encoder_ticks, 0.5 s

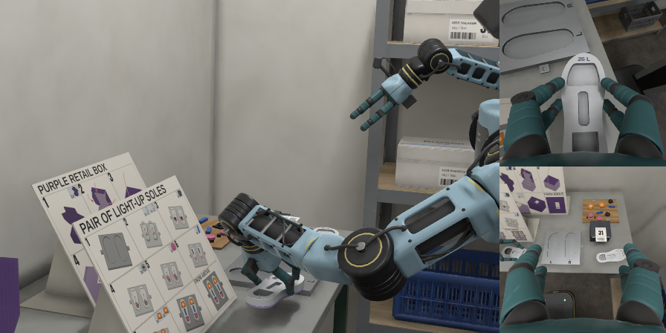R joints 76 124 -41 143 -77 65 -57, 370 -361 377, 71 -2 -70, -4 -100 -2, 112, tips 19 -66 131, 19 66 131, -19 66 131, -19 -66 131. L joints 50 17 -50 69 84 -84 17, 500 -2 73, -22 -62 -75, -94 33 0, 49, tips 19 33 131, 19 -33 131, -19 -36 131, -19 37 131. Torso joints 716. Base. Camera 230 1407 592, 23 -95 -19, -97 -24 3
2917,3454,1579,3676,1174,2787,1396,112,19,-66,131,19,66,131,-19,66,131,-19,-66,131,2616,2239,1480,2837,3009,1094,2237,49,19,33,131,19,-33,131,-19,-36,131,-19,37,131,716,0,0,2048

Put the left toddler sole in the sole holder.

2910,3444,1592,3680,1170,2794,1410,112,19,-66,131,19,66,131,-19,66,131,-19,-66,131,2616,2242,1482,2833,3012,1092,2229,50,19,33,131,19,-34,131,-19,5,117,-19,-4,118,716,-6,-43,2017
